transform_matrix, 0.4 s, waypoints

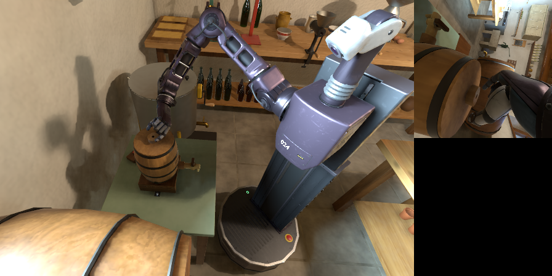R 451 -366 289, 82 2 -57, -2 100 0, 38, tips 13 4 104, 13 74 105, 5 36 62, -9 34 55, -18 33 50. Base. Camera 606 152 841, -42 -52 -74, -81 58 5
matrix: -0.575 -0.023 0.818 0.451 -0.011 1.000 0.020 -0.366 -0.818 0.003 -0.575 0.289; gripper: 0.038; thumb: 0.013 0.004 0.104; index: 0.013 0.074 0.105; middle: 0.005 0.036 0.062; ring: -0.009 0.034 0.055; little: -0.018 0.033 0.050
base: 0.000 0.000 0.000

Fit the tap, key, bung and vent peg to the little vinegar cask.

matrix: -0.575 -0.023 0.818 0.451 -0.012 1.000 0.020 -0.395 -0.818 0.002 -0.575 0.287
